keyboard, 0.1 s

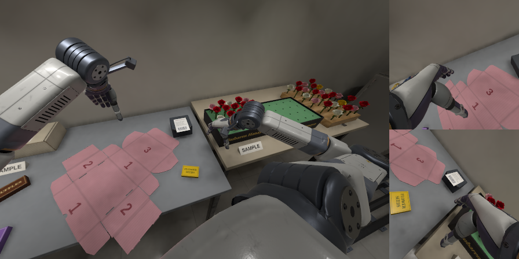R 106 461 415, 0 100 0, -63 0 78, 96, tips 15 -12 123, 21 106 124, 4 106 125, -13 107 122, -28 104 102. L -299 291 410, 0 100 0, 63 0 -78, 96, tips 15 12 123, 21 -106 124, 4 -106 125, -13 -107 122, -28 -104 102. Base. Head -39 44. Camera 596, 0 69 72, 100 0 0

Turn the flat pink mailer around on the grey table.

B 0 0 -0.1
